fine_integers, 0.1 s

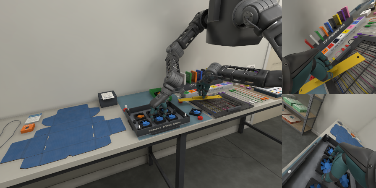R 494 209 834, 0 -1 -100, 97 23 0, 37, tips 15 11 124, 14 80 125, 6 45 62, -10 43 56. L 159 63 865, 0 -3 -100, 1 100 -3, 7, tips 14 -35 124, 23 -57 125, 6 -58 125, -10 -43 56. Base. Camera 657 942 1292, -10 -92 -38, -99 13 -6
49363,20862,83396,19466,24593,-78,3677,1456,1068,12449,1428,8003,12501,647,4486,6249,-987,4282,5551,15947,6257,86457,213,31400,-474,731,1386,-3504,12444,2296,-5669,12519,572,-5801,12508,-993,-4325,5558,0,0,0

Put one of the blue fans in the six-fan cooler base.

49443,20802,82796,19470,24589,-70,2124,1572,2918,12224,1617,6236,12222,649,4490,6244,-985,4286,5544,15941,6266,86471,212,31397,-476,0,1604,-4907,12016,2200,-4801,12202,533,-5190,12200,-991,-4280,5596,-26,-5,0
